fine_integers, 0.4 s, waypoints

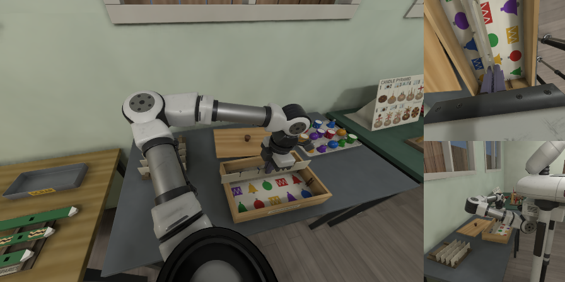R 566 -176 144, 0 1 -100, -96 -27 -1, 2. Base. Camera 251 6 582, 71 5 -70, 8 -100 0
56565,-17585,14380,-24950,18905,100,190,0,0,0

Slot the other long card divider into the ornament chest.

54581,-22066,13022,-24984,18944,60,3,-22,-15,0
